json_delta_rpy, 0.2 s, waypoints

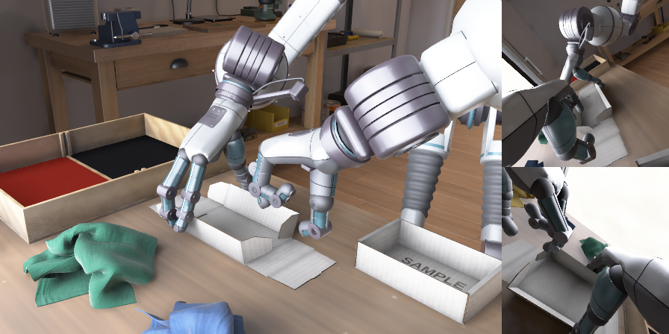R 601 -371 35, 1 -2 -100, 94 -33 2, 119, tips 21 -27 145, 30 130 153, 6 125 155. L 656 -228 71, -7 -20 -98, 33 92 -21, 35, tips 23 -20 140, 23 -97 142, 8 -54 93. Camera 1245 -22 401, -85 -37 -38, -40 92 0

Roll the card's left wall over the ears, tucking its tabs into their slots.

{"right": {"position": {"x": -0.2, "y": -0.1, "z": -1.2}, "rotation": {"roll": 0.0, "pitch": 0.2, "yaw": 0.0}, "thumb": {"thumb_x": -0.1, "thumb_y": 1.1, "thumb_z": -0.7}, "index": {"index_x": 0.0, "index_y": -1.1, "index_z": -0.1}, "middle": {"middle_x": 0.0, "middle_y": -4.5, "middle_z": 0.0}}, "left": {"position": {"x": 0.2, "y": -0.2, "z": -0.1}, "thumb": {"thumb_x": -0.1, "thumb_y": 0.1, "thumb_z": 0.0}, "index": {"index_x": 0.0, "index_y": -0.1, "index_z": -0.1}, "middle": {"middle_x": 0.0, "middle_y": -0.6, "middle_z": 0.6}}}
